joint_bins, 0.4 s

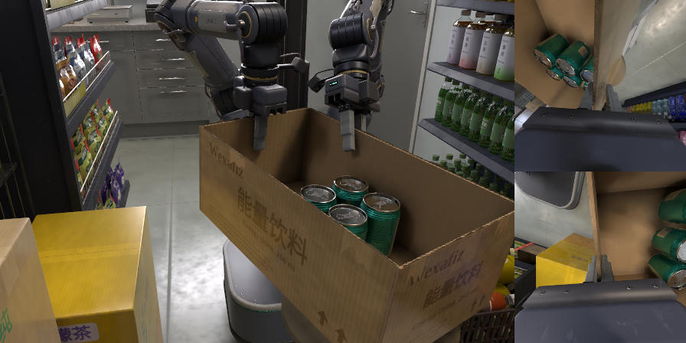R joints 13 38 42 68 -43 94 92, 537 -205 492, -4 -3 -100, 91 42 -5, 4. L joints -45 42 -20 74 -20 43 70, 613 -36 503, 56 -11 -82, -41 83 -39, 21. Torso joints 375. Camera 1324 -333 793, -90 15 -41, 16 99 0

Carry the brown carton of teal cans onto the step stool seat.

110 163 124 97 112 128 127 0 154 142 133 117 135 116 112 0 128
